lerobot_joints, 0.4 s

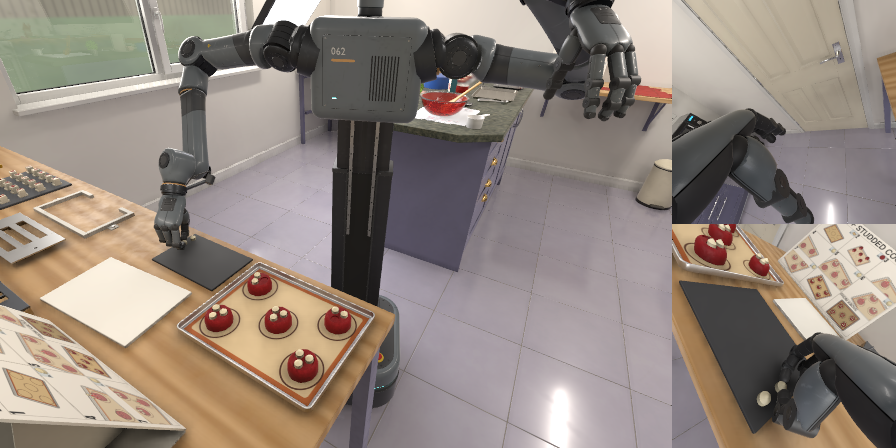R joints -39 81 -16 110 11 -10 60, 361 -456 6, 0 1 -100, 100 9 0, 2, tips 17 31 107, 25 55 109, 6 43 70, -13 40 62. L joints 1 80 33 137 77 -99 53, 440 358 445, 0 -2 -100, -97 -24 0, 96, tips 17 13 122, 29 -106 123, 6 -107 125, -18 -107 121. Torso joints 802. Base. Camera 1081 56 572, -84 -11 -53, -14 99 2
{"right_j1.pos": -38.9, "right_j2.pos": 80.7, "right_j3.pos": -16.4, "right_j4.pos": 109.8, "right_j5.pos": 11.1, "right_j6.pos": -10.0, "right_j7.pos": 60.3, "right_grip.pos": 2, "right_thumb_x.pos": 17.1, "right_thumb_y.pos": 31.1, "right_thumb_z.pos": 107.0, "right_index_x.pos": 24.7, "right_index_y.pos": 55.0, "right_index_z.pos": 108.8, "right_middle_x.pos": 5.6, "right_middle_y.pos": 43.4, "right_middle_z.pos": 70.0, "right_ring_x.pos": -13.2, "right_ring_y.pos": 40.1, "right_ring_z.pos": 62.2, "left_j1.pos": 0.9, "left_j2.pos": 80.2, "left_j3.pos": 33.0, "left_j4.pos": 137.4, "left_j5.pos": 76.8, "left_j6.pos": -99.3, "left_j7.pos": 53.0, "left_grip.pos": 100, "left_thumb_x.pos": 16.9, "left_thumb_y.pos": 12.7, "left_thumb_z.pos": 122.0, "left_index_x.pos": 29.1, "left_index_y.pos": -106.0, "left_index_z.pos": 123.5, "left_middle_x.pos": 5.6, "left_middle_y.pos": -106.9, "left_middle_z.pos": 124.6, "left_ring_x.pos": -18.0, "left_ring_y.pos": -107.0, "left_ring_z.pos": 121.0, "t1.pos": 802.4, "forward.pos": 0.0, "left.pos": 0.0, "turn_left.pos": 0.0}

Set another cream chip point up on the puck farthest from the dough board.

{"right_j1.pos": -43.0, "right_j2.pos": 83.3, "right_j3.pos": -12.1, "right_j4.pos": 112.5, "right_j5.pos": 11.8, "right_j6.pos": -10.4, "right_j7.pos": 61.8, "right_grip.pos": 1, "right_thumb_x.pos": 18.0, "right_thumb_y.pos": 38.1, "right_thumb_z.pos": 105.1, "right_index_x.pos": 24.7, "right_index_y.pos": 49.5, "right_index_z.pos": 106.3, "right_middle_x.pos": 5.6, "right_middle_y.pos": 43.5, "right_middle_z.pos": 65.6, "right_ring_x.pos": -13.2, "right_ring_y.pos": 40.6, "right_ring_z.pos": 58.2, "left_j1.pos": 0.8, "left_j2.pos": 80.2, "left_j3.pos": 33.1, "left_j4.pos": 137.4, "left_j5.pos": 76.8, "left_j6.pos": -99.3, "left_j7.pos": 52.9, "left_grip.pos": 100, "left_thumb_x.pos": 16.9, "left_thumb_y.pos": 12.7, "left_thumb_z.pos": 122.0, "left_index_x.pos": 29.1, "left_index_y.pos": -106.0, "left_index_z.pos": 123.5, "left_middle_x.pos": 5.6, "left_middle_y.pos": -106.9, "left_middle_z.pos": 124.6, "left_ring_x.pos": -18.0, "left_ring_y.pos": -107.0, "left_ring_z.pos": 121.0, "t1.pos": 802.5, "forward.pos": 0.0, "left.pos": 0.0, "turn_left.pos": 0.0}
